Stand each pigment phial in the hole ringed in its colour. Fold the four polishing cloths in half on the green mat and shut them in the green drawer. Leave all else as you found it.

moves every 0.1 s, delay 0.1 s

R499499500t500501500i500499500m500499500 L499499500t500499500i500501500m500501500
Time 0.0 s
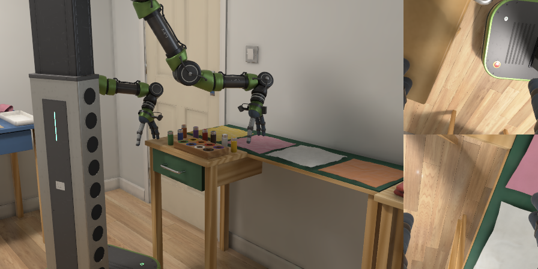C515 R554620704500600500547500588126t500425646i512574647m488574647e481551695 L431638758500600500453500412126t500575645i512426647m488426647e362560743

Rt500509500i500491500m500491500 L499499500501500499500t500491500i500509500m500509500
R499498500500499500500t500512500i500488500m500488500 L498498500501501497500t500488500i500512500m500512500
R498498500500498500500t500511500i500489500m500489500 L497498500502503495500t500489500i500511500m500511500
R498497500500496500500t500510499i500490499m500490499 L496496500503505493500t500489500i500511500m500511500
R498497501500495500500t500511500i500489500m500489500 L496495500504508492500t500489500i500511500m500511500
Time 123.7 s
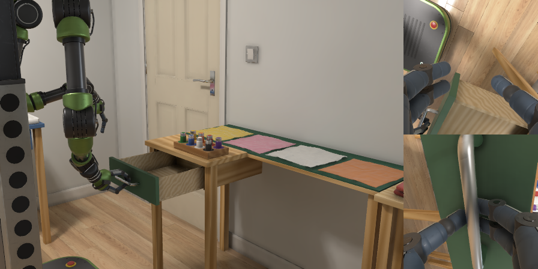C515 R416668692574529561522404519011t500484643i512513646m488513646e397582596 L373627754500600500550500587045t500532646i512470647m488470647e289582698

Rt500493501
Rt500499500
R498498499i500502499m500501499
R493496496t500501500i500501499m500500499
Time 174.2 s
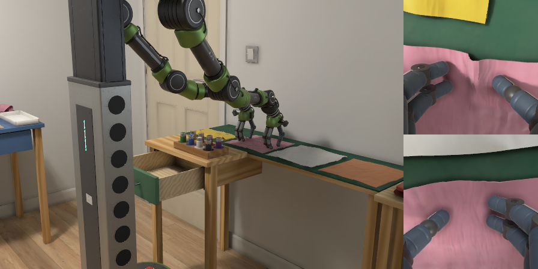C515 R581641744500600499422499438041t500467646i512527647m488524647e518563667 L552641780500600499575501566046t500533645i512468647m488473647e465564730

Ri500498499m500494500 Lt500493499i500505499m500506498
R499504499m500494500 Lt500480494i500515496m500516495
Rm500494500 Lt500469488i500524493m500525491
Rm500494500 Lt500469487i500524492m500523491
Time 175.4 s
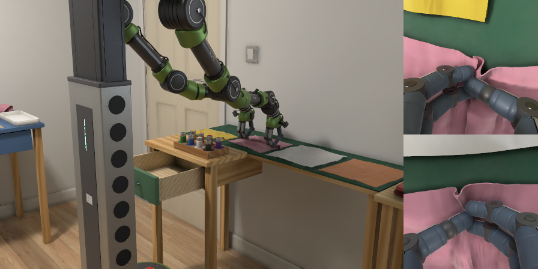C515 R581642744499600499422498438000t500493638i512503640m488500641e518563666 L552642780500600499575501566000t500502637i512494642m488499642e465564729

R499505500t500514494i500489496m500483492 Lt500487494m500514493
R499506499t500515493i500488495m500483491
Rm500482491 Li500514494
R499505499t500516492i500488494 Lt500486492m500515492
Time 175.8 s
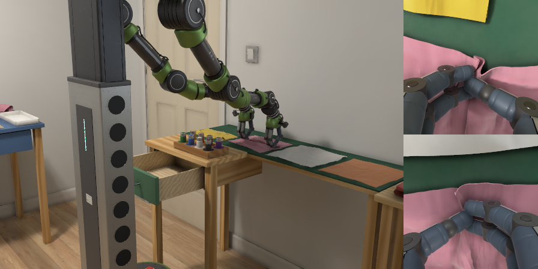C515 R581642744499600499422499438000t500493639i512502642m488500643e518563667 L552641780500600499575501566000t500501638i512495642m488500643e465564730

R499504499m500481491 L498505500i500515493
Ri500487494
Rm500481490
Rt500517491i500487493m500481490
Rm500480490
hold
Rt500518490m500480489
Ri500487493
Rm500480489
hold
R500504500 L498504500
R500502500 L498502500
R500498500 L498498500
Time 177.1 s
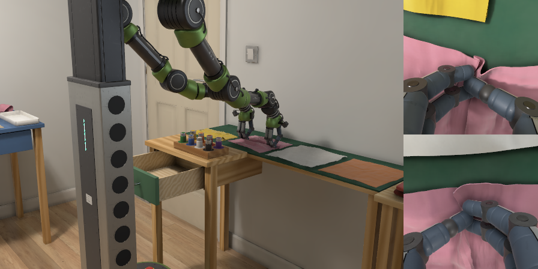C515 R581641744499600500422499438000t500494640i512500642m488499644e518563667 L552641780500600499575501566000t500501638i512495643m488500643e465564730

R500494500 L498494500t500485492
R500488501m500479488 L498488500
R500481501i500487493 L499482500m500515492
R500477501 L500477500i500514493m500516491
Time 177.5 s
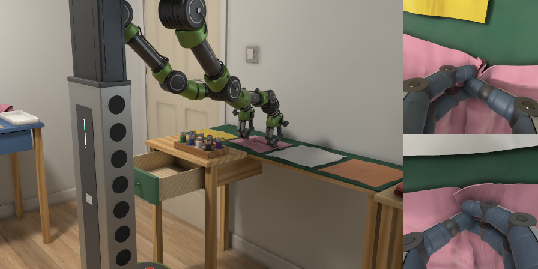C515 R581640745498600499422498438000t500495640i512499642m488498645e518564666 L552640780499600499575501566000t500500638i512497643m488500643e464565729

R501475501t500517491 L501475500t500486492
R502475502 L501475501t500512507i500493504m500494503
R503480503 L502480502t500508507i500497504m500498504
Rt500518490i500487493m500479487 L501488502501500500500i500498503m500496503
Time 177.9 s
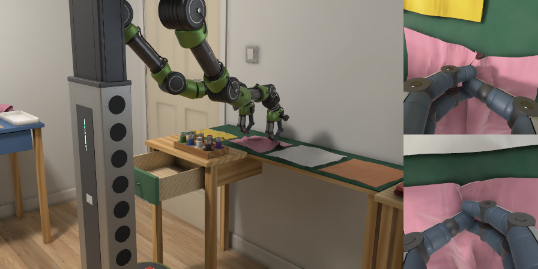C515 R582633745499600499422498438000t500495640i512499642m488498645e517564666 L553633780499600499575501566000t500501640i512497643m488500644e463565729

Lt500502503i500502501
Lt500496499i500504499m500504498
R499498499 Lt500484491i500513494m500513493
Lt500475484i500520489m500521488
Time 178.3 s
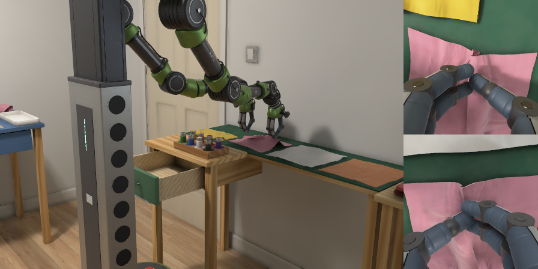C515 R582630746499600499422498438000t500495640i512499643m488498645e518564666 L553630781499600500575501566000t500506645i512495646m488496647e464565729

Lt500479487i500517491m500518490
Lt500485491i500512493m500513492
Lt500497496i500502497m500502497
Lt500518502i500482502m500481502
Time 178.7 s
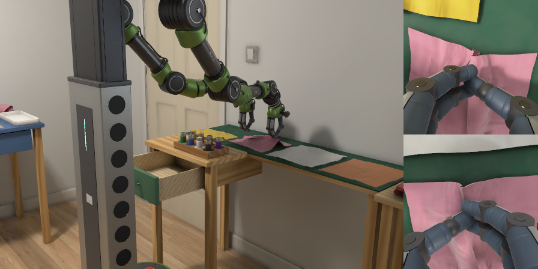C515 R582630746499600499422498438000t500495640i512499643m488498645e518564666 L553630781499600500575500566000t500501642i512499645m488500645e464565729

Lt500529503i500472502m500469502
Lt500534504i500467503
Li500476501m500476501
hold
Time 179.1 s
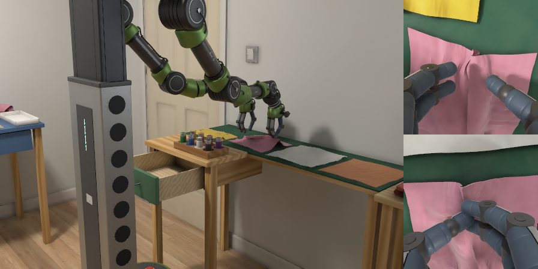C515 R582630746499600499422498438000t500495640i512499643m488498645e518564666 L553630781499600500575500566040t500530645i512472647m488473647e464565729

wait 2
Li500500499m500499499
hold
L499501499i500501500
L499503499
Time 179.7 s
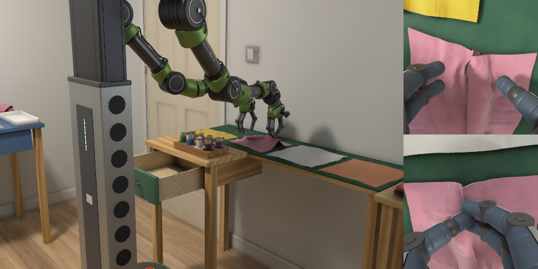C515 R582630746499600499422498438000t500495640i512499643m488498645e518564666 L553630781499600500575500566057t500538645i512464646m488464646e464565729

L500507499
L500511498
L500513498
L500514498
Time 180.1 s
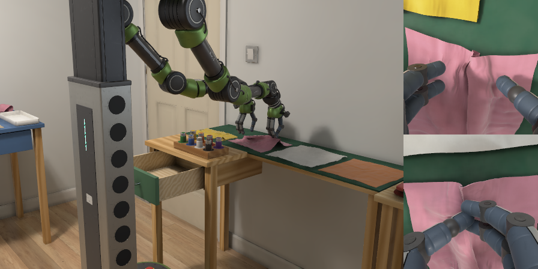C515 R582630746499600499422498438000t500495640i512499643m488498645e518564666 L553632781499600500575501566057t500538645i512464647m488464646e464565729

L500514498
L500514498499500500500
L500512498
L500509498
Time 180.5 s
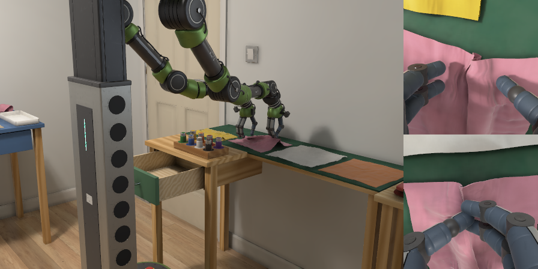C515 R582630746499600499422498438000t500495640i512499643m488498645e518564666 L553637781499600500575501566057t500538645i512464647m488464646e465564729

L499506499500500500500
hold
hold
hold
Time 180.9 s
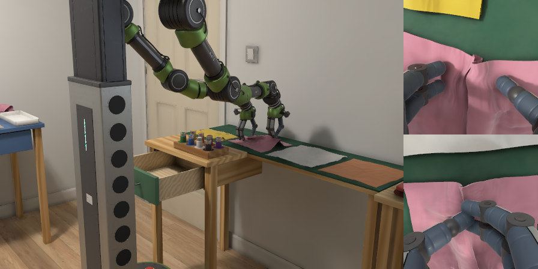C515 R582630746499600499422498438000t500495640i512499643m488498645e518564666 L554640780499600499575501566057t500538645i512464647m488464646e466563730

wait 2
L499501499
L499502499
L499503499
L499503499
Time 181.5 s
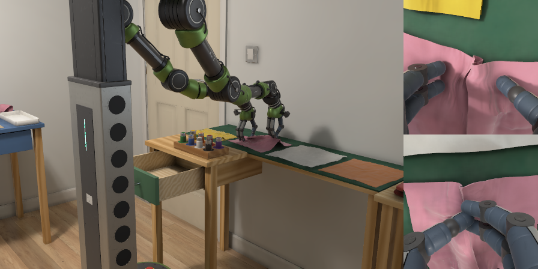C515 R582630746499600499422498438000t500495640i512499643m488498645e518564666 L554640780499600499575501566057t500538645i512464647m488464646e466563730

L499503499
L499504499t500500501
hold
L499503499
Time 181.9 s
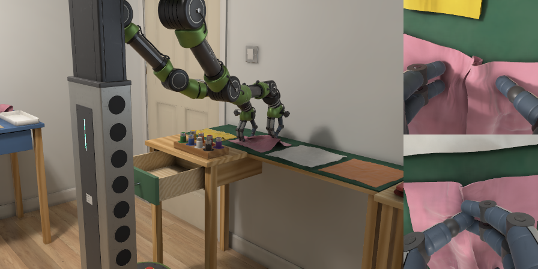C515 R582630746499600499422498438000t500495640i512499643m488498645e518563666 L554641780499600500575501566056t500537645i512464647m488464646e467562730

Lt500501500
hold
hold
L498502498t500495500i500505500m500505500
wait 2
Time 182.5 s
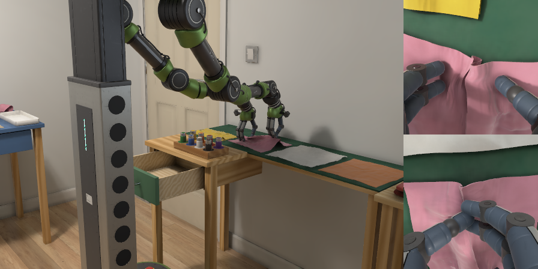C515 R582630746499600499422498438000t500495640i512499643m488498645e518563666 L554641780499600500575501566054t500536645i512463647m488465646e467562730

Lt500495500i500505500m500505500
Lt500501500i500505500
Lt500501500i500505500m500504500
L498503499i500505500m500504500
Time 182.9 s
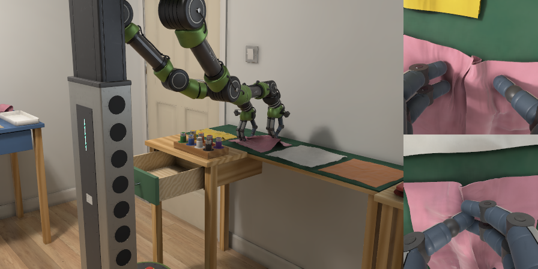C515 R582630746499600499422498438000t500495640i512499643m488498645e518563666 L554641780499600500575501566050t500535646i512466647m488470646e467562730

Li500505500m500504500
Li500505500m500504500
Lm500504500
L498502499i500501500m500504500
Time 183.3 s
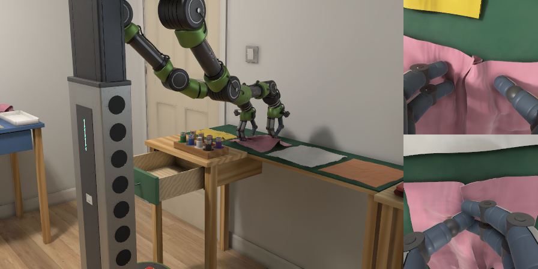C515 R582630746499600499422498438000t500495640i512499643m488498645e518563666 L554641780499600499575501566048t500535645i512466647m488474646e467562730

Lm500504500
Lm500504500
Lm500504500
Lm500505500
hold
Lm500505500
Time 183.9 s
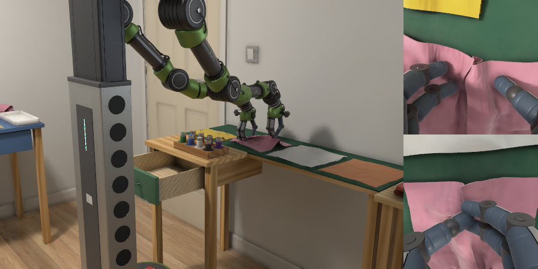C515 R582630746499600499422498438000t500495640i512499643m488498645e518563666 L554641780499600499575501566046t500535645i512466647m488479647e467562730

L498503499m500505500
Lm500506500
Lt500495499i500504499m500504498
L499502499t500482496i500514497m500514495
Lt500470490i500522494m500522491
L498502499t500468488i500524493m500523490
Lt500476490i500520494m500519492
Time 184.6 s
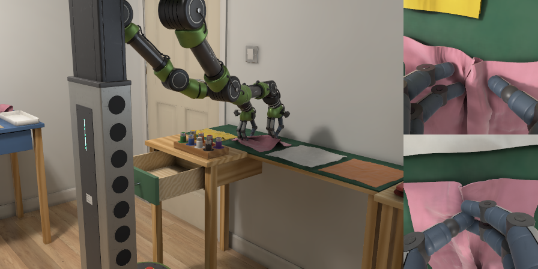C515 R583630746499600499422498438000t500495640i512499643m488498645e518563666 L554641780499600499575501566021t500522642i512477644m488490643e467562730

Lt500486495i500515496m500514495
Lt500487496m500516495
Lt500487495i500510497m500517494
L499501500t500485493i500511496m500518492
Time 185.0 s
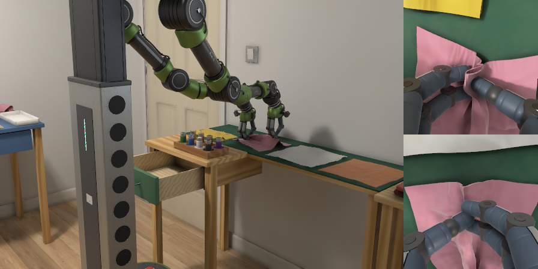C515 R582630746499600499422498438000t500495640i512499643m488498645e518564666 L554641780499600499575501566000t500509639i512492642m488497642e467562730

Lt500484492i500512495m500519491
Lt500483492i500512495m500519490
hold
L498501499m500520490
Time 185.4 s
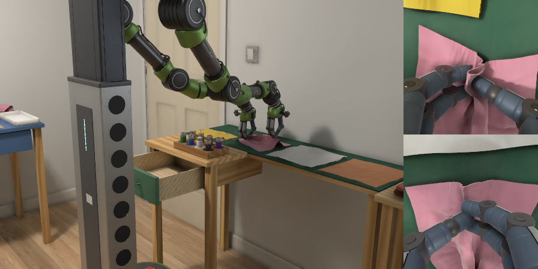C515 R582630746499600499422498438000t500495640i512499643m488498645e518563666 L554641780499600499575501566000t500509640i512493643m488498644e467562730

R500498500 L498500499t500482491i500513494
R500495500 L498498499m500521489
R500492500 L498494500
R500489500 L498490500i500513494m500521489
R501487500 L499485500t500481491i500513494m500521489
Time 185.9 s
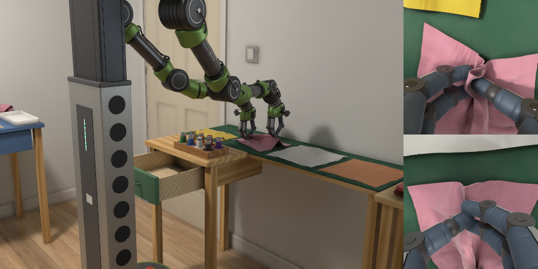C515 R583629746499600499422498438000t500495640i512499643m488498645e518563666 L554640780499600499575501566000t500509640i512494643m488499644e466563730

R501485501 L500482500
R501484501 L501480500t500481490m500521488
R502483502 L501480500t500481489i500514493m500522487
R503483502 L502479501t500480489i500515493
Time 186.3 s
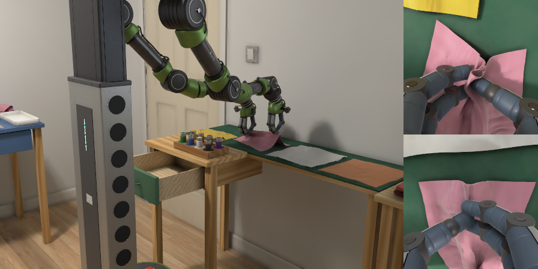C515 R583625747499600499422498438000t500495640i512499643m488498645e518563667 L554635781499600499575501566000t500508641i512493643m488499645e465563730

R503483503500500499500 L502480502
R503484503 L502480502
R503484503 L503480503
R503484503 L503480503m500523487
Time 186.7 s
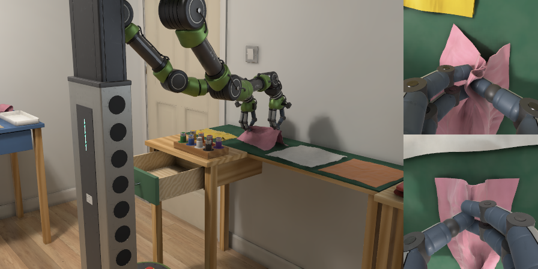C515 R584620748499600499422499438000t500495640i512499643m488498645e519562667 L555629781499600499575501566000t500508641i512494644m488499645e466563730

R504484503 L504480503
R504484503501500500500 L505480503
R504484503 L505480504501500499500i500515492
R504484503 L506480504
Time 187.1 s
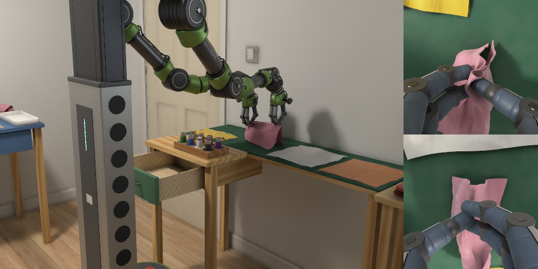C515 R586615749499600499422499438000t500495640i512499643m488498645e520561669 L557623783499600499575501566000t500508641i512494644m488500646e467562731

R505484504 L505481504
R505484504 L505481505
R504485503500500499500 L505482504
R504487503 L505484504
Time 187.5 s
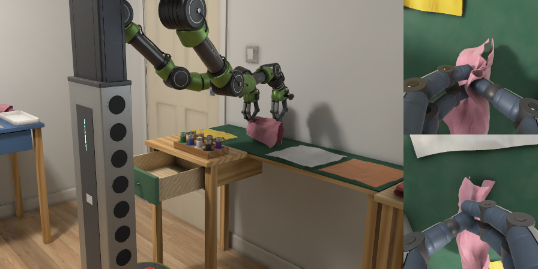C515 R588610750499600500422499438000t500495640i512499643m488498645e521559670 L559617784500600500575500566000t500508641i512494644m488500646e468560731

R503489502 L504487503
R502492501 L502490502
L501493501
R500497500
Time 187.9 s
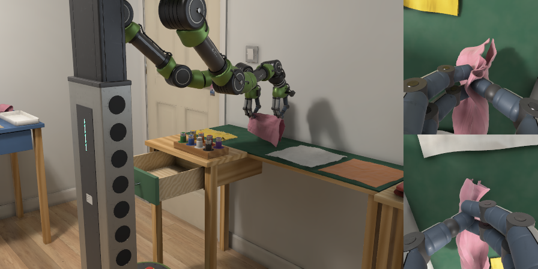C515 R589607751500600500422500438000t500495640i512499643m488498645e522557671 L560614785500600500575500566000t500508641i512494644m488500646e470558733

hold
hold
hold
hold
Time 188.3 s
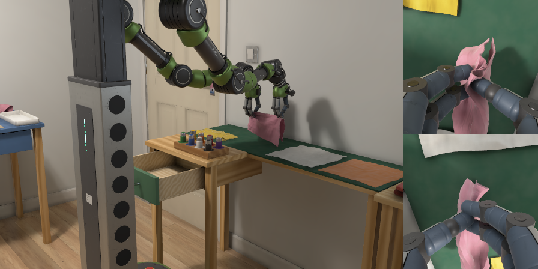C515 R589607751500600500422500438000t500495640i512499643m488498645e522557671 L560613785500600500575500566000t500508641i512494644m488500646e470558733

hold
hold
hold
hold
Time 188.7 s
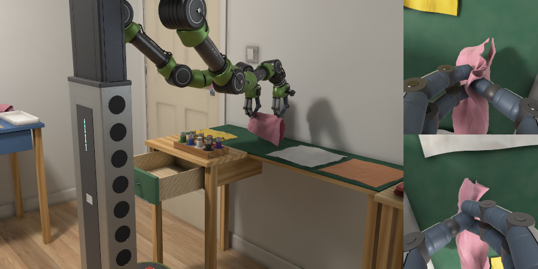C515 R589607752500600500422500438000t500495640i512499643m488498645e522557671 L560613785500600500575500566000t500508641i512494644m488500646e470558733

hold
hold
hold
hold
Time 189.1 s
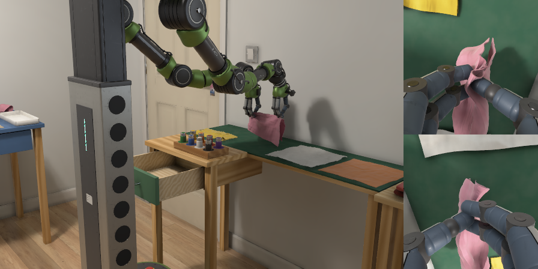C515 R589607752500600500422500438000t500495640i512499643m488498645e522557671 L560613785500600500575500566000t500508641i512494644m488500646e470558733

hold
hold
hold
hold
R499500499 L499500499
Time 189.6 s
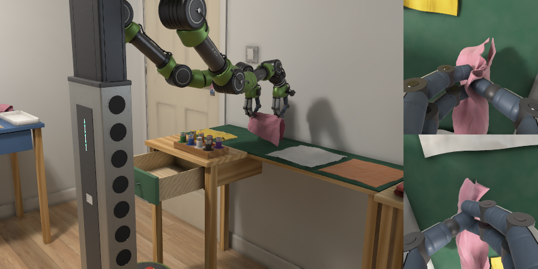C515 R589607752500600500422500438000t500495640i512499643m488498645e522557671 L560613785500600500575500566000t500508641i512494644m488500646e470558733

R498501498 L498501499
R497503498 L498503498
R497506497 L497505498
R495509496 L497507497
